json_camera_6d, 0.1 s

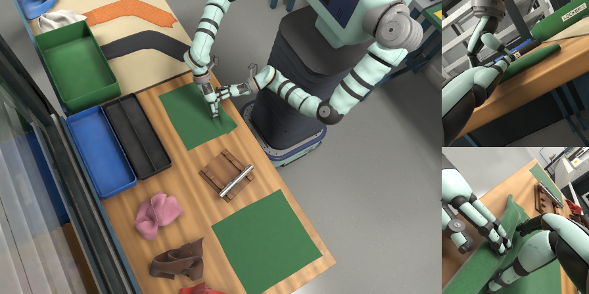R -43 -161 1298, -8 40 91, 44 84 -33, 81, tips 13 -11 103, 18 89 104, 3 90 105. L 10 -198 1368, -62 32 71, 65 -29 70, 23, tips 47 -88 62, 22 -120 81, 3 -127 88. Base. Camera 1938, 8 -40 -91
{"right": {"position": [-0.043, -0.161, 1.298], "rotation": [0.897, -0.371, 0.241, 0.435, 0.838, -0.330], "gripper": 0.081, "thumb": [0.013, -0.011, 0.103], "index": [0.018, 0.089, 0.104], "middle": [0.003, 0.090, 0.105]}, "left": {"position": [0.010, -0.198, 1.368], "rotation": [-0.433, -0.901, 0.031, 0.653, -0.289, 0.700], "gripper": 0.023, "thumb": [0.047, -0.088, 0.062], "index": [0.022, -0.120, 0.081], "middle": [0.003, -0.127, 0.088]}, "base": [0.000, 0.000, 0.000]}

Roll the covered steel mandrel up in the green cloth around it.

{"right": {"position": [-0.046, -0.159, 1.297], "rotation": [0.897, -0.371, 0.241, 0.436, 0.838, -0.329], "gripper": 0.081, "thumb": [0.013, -0.011, 0.103], "index": [0.018, 0.090, 0.104], "middle": [0.003, 0.090, 0.105]}, "left": {"position": [0.004, -0.193, 1.373], "rotation": [-0.438, -0.899, 0.018, 0.665, -0.311, 0.679], "gripper": 0.008, "thumb": [0.047, -0.088, 0.062], "index": [0.022, -0.120, 0.081], "middle": [-0.001, -0.110, 0.101]}, "base": [0.000, 0.000, 0.000]}
